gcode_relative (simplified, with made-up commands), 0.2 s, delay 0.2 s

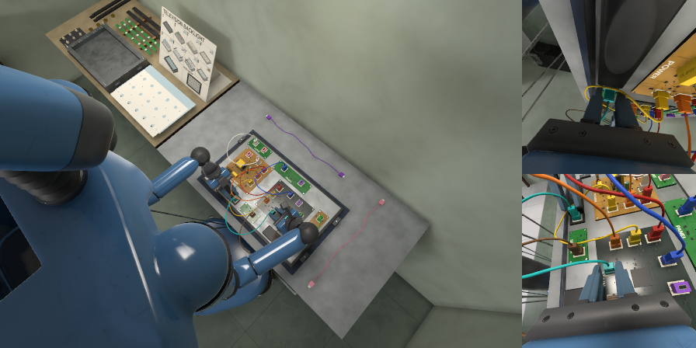R 357 -133 63, 0 71 -71, 100 0 0, 25. L 288 52 65, 0 -66 -75, 100 1 0, 25. Base. Camera 153 -340 1155, 24 32 -92, 71 -70 -6

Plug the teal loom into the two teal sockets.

T1 G91 G1 X2.8 Y-13.6 Z13.3 A1.0 B0.0 C-0.5 S24.7
T2 G91 G1 X-3.5 Y11.7 Z10.5 A5.3 B0.4 C0.0 S24.7
